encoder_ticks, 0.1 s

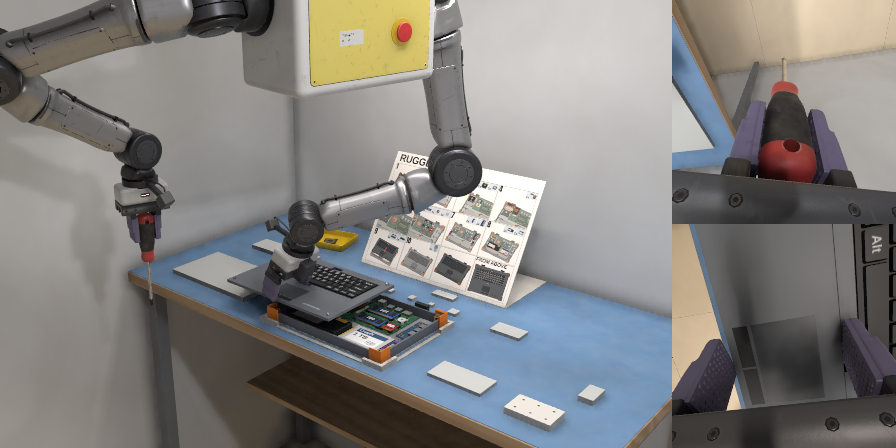R joints -11 12 -53 92 -19 -61 51, 229 -25 74, 37 7 -93, 18 -98 0, 89. L joints 69 54 -124 122 46 -58 -103, 302 261 245, 0 0 -100, 16 99 0, 31. Torso joints 654. Base. Camera -1164 918 829, 74 -58 -34, -62 -79 -1
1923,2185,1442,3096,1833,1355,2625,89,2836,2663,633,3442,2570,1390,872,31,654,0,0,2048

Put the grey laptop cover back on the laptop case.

1854,2212,1430,3132,1773,1365,2661,79,2835,2662,633,3441,2570,1390,872,22,655,0,0,2048
